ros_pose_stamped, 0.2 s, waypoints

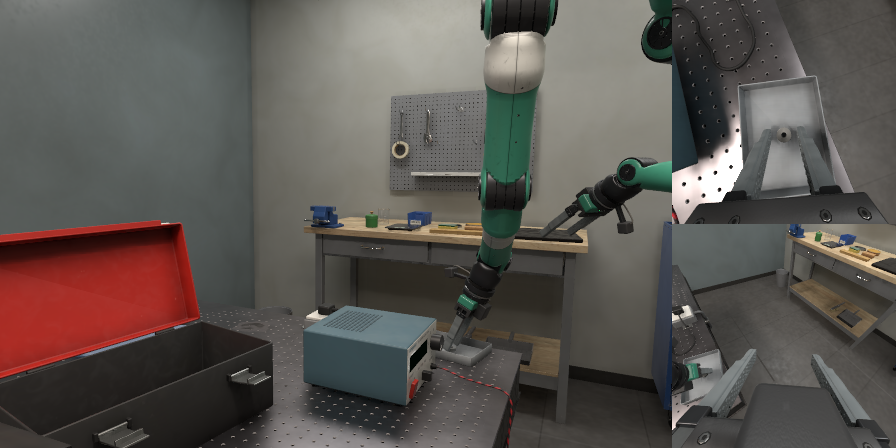R 257 -200 290, 80 0 -60, 0 -100 0, 80. L 309 71 23, 36 16 -92, 43 -90 1, 37. Base. Camera -624 772 442, 92 -39 -11, -39 -92 0
right_pose: {position: {x: 0.2565, y: -0.1995, z: 0.2899}, orientation: {x: 0.896, y: 0.000, z: 0.445, w: 0.000}}
right_gripper: {position: 0.0800}
left_pose: {position: {x: 0.3093, y: 0.0708, z: 0.0231}, orientation: {x: -0.955, y: -0.217, z: -0.200, w: 0.041}}
left_gripper: {position: 0.0365}
base: {forward: 0.0000, left: 0.0000, turn_left: 0.000}

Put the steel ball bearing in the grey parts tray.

right_pose: {position: {x: 0.2564, y: -0.1994, z: 0.2900}, orientation: {x: 0.896, y: 0.000, z: 0.445, w: 0.000}}
left_pose: {position: {x: 0.3068, y: 0.0720, z: 0.0516}, orientation: {x: -0.946, y: -0.218, z: -0.240, w: 0.003}}
base: {forward: -0.0001, left: 0.0002, turn_left: 0.000}
